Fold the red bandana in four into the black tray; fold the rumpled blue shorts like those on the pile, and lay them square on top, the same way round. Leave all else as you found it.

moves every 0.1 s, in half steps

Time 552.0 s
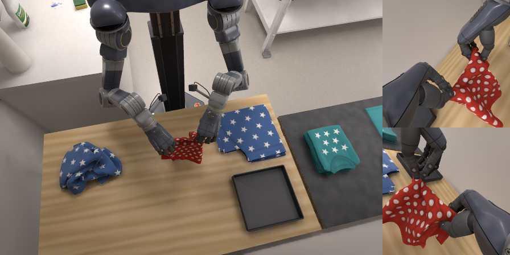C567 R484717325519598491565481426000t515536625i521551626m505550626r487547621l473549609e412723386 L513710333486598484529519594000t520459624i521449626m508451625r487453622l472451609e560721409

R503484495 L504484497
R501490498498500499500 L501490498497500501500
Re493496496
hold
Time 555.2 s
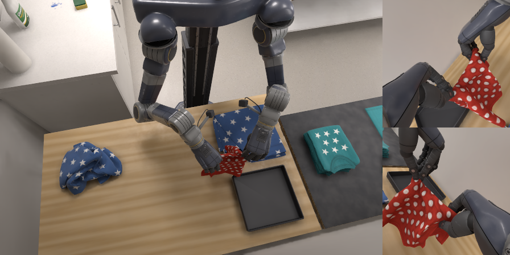C567 R527715308520598490564479426000t515536625i521551626m505550626r487547621l473549609e453722369 L556708315485597483529521593000t520459624i521449626m508450625r487453622l472451609e602720392

hold
hold
hold
hold
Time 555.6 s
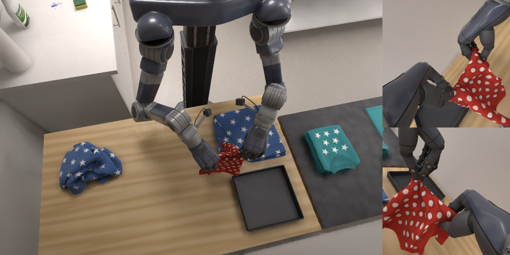C567 R525715309520597490564479426000t515536625i521551626m505550626r487547621l473549609e452722369 L554708316486597483529521593000t520459624i521449626m508450625r487453622l472451609e601720392

hold
hold
hold
hold
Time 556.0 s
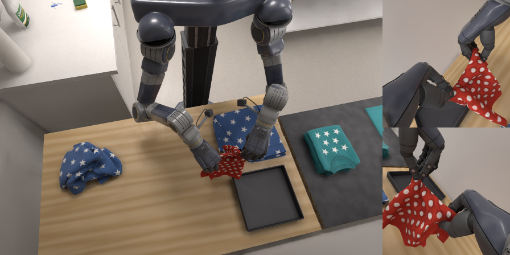C567 R526715309520597490564479426000t515536625i521551626m505550626r487547621l473549609e452722368 L555708316485597483529521593000t520459624i521449626m508450625r487453622l472451609e602720392

hold
hold
hold
hold
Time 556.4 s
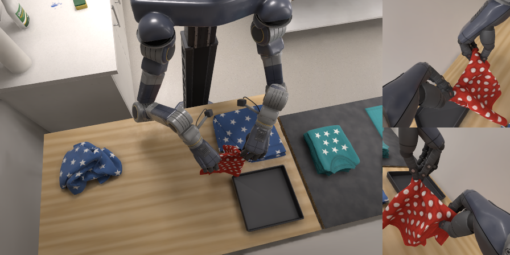C567 R526715308520597490564479426000t515536625i521551626m505550626r487547621l473549609e452722369 L555708316485597483529521593000t520459624i521449626m508450625r487453622l472451609e602720392

hold
hold
hold
hold
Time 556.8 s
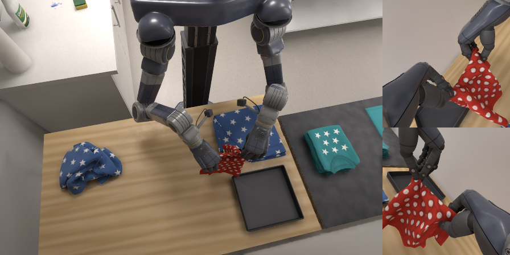C567 R525715309520597490564479426000t515536625i521551626m505550626r487547621l473549609e452722369 L555708316486597483529521593000t520459624i521449626m508450625r487453622l472451609e602720392

hold
hold
hold
hold
